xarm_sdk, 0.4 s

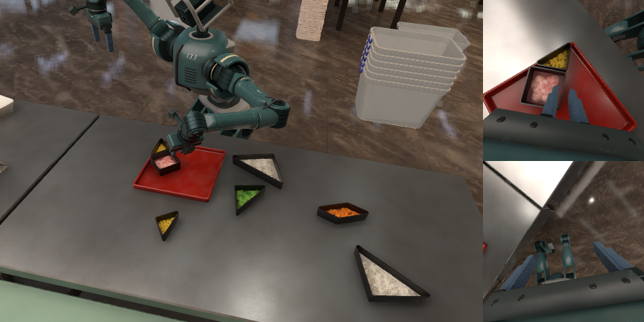R 378 -176 255, 0 0 -100, 0 -100 0, 110. L 399 362 67, -1 -54 -84, -99 14 -7, 19. Base. Camera 892 1172 837, -54 -54 -65, -75 66 7
right.set_servo_cartesian([377.7, -175.5, 255.4, -180.0, 0.0, 0.0])
right.set_gripper_position(850)
left.set_servo_cartesian([399.2, 362.1, 67.5, -175.0, -32.2, -100.5])
left.set_gripper_position(150)
base.move(0.0, 0.0, 0.0)

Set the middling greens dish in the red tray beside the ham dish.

right.set_servo_cartesian([377.7, -175.4, 255.1, -180.0, 0.0, 0.0])
left.set_servo_cartesian([380.0, 453.5, 78.8, -174.7, -19.2, -110.7])
